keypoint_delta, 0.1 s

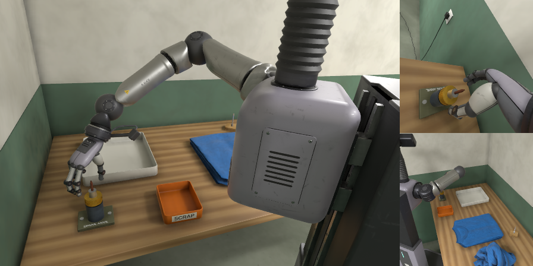R -254 410 529, 0 100 0, -49 0 -87, 60, tips 13 3 104, 20 76 105, 5 76 105, -8 34 56. Base. Camera 526, 3 43 90, 100 -7 0

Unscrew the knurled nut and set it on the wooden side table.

R502505499498500497503500505t500500500i500500500m500500500r500500500 B500500500
